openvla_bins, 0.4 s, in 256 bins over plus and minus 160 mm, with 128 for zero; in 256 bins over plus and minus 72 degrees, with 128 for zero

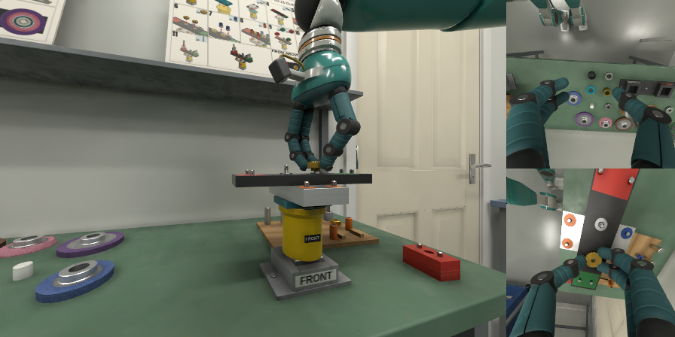R 98 -13 253, 0 100 0, -49 0 87, 13, tips 0 -14 144, 12 18 146, -12 15 146. L -268 -75 55, 1 100 1, -96 1 -27, 64, tips 0 41 145, 12 -40 147, -12 -40 147. Base. Head -18 0. Camera 159, 0 -100 0

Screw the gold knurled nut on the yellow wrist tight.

126 128 128 128 212 128 0 128 128 128 128 128 128 128 128 128 128 128 128 128 128 128 129 128 128 128 128 128 128 128 128 128 128 128 128 128 128
